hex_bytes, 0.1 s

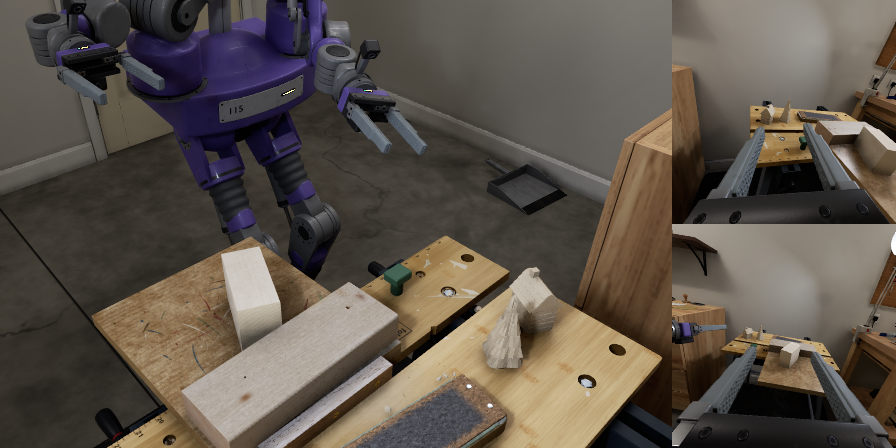R -299 342 815, 71 7 -70, -70 -7 -71, 80. L 96 425 795, 42 15 -90, -85 -29 -44, 56. Camera 567, 0 58 81, 100 1 0

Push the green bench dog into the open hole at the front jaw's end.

80080080080080080000077F8A689089B79484D4CC
